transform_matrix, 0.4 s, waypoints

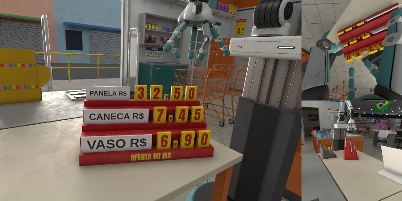R 505 20 335, 0 -1 -100, -11 -99 1, 74, tips 0 -46 147, 112 -37 130, 26 36 147, -26 36 147, -113 -37 129. Base. Camera 924 474 338, -50 -82 -26, -86 51 6
matrix: 0.994 -0.110 0.003 0.505 -0.110 -0.994 -0.015 0.020 0.004 0.014 -1.000 0.335; gripper: 0.074; thumb: 0.000 -0.046 0.147; index: 0.112 -0.037 0.130; middle: 0.026 0.036 0.147; ring: -0.026 0.036 0.147; little: -0.113 -0.037 0.129
base: 0.000 0.000 0.000

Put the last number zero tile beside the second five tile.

matrix: 0.999 0.053 0.005 0.567 0.053 -0.999 -0.006 0.071 0.005 0.006 -1.000 0.355; gripper: 0.108; thumb: 0.000 -0.064 0.147; index: 0.112 -0.036 0.130; middle: 0.037 0.051 0.147; ring: -0.037 0.052 0.147; little: -0.112 -0.036 0.130
